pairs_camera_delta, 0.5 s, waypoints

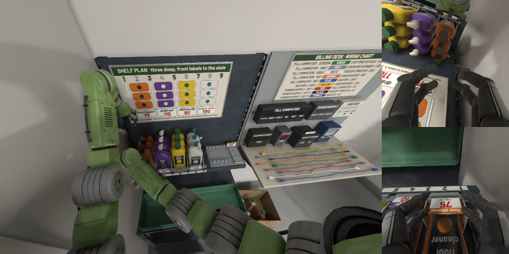R -276 273 759, -4 54 84, -99 7 -9, 64, tips 18 -40 147, 18 40 147, -18 41 146, -18 -41 147. L -312 -20 628, -7 47 88, -93 30 -23, 29, tips 19 23 147, 18 -23 147, -18 -23 147, -18 23 147. Base. Camera 1691, 0 -76 -65

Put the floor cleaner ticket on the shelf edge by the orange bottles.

R: position x=+2 y=+0 z=+0 grip=+1 thumb thumb_x=+0 thumb_y=+0 thumb_z=+0 index index_x=+0 index_y=+1 index_z=+0 middle middle_x=+0 middle_y=-18 middle_z=-2 ring ring_x=+0 ring_y=+18 ring_z=-3 | L: grip=-1 thumb thumb_x=+0 thumb_y=+0 thumb_z=+0 index index_x=+0 index_y=+0 index_z=+0 middle middle_x=+0 middle_y=+0 middle_z=+0 ring ring_x=+0 ring_y=+0 ring_z=+0 | base forward=+0 left=+0 turn_left=+0.0
